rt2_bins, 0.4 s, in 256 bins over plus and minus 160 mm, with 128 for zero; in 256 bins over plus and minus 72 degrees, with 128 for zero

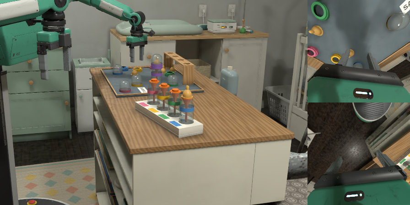R 421 -270 1097, 0 0 -100, 0 100 0, 110. L 292 668 948, -1 1 -100, -37 -93 -1, 56. Base. Camera 1116 -1316 1385, -33 90 -30, 94 35 1

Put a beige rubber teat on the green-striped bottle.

0 128 128 128 128 128 128 0 102 163 110 128 128 130 126 128 128 128
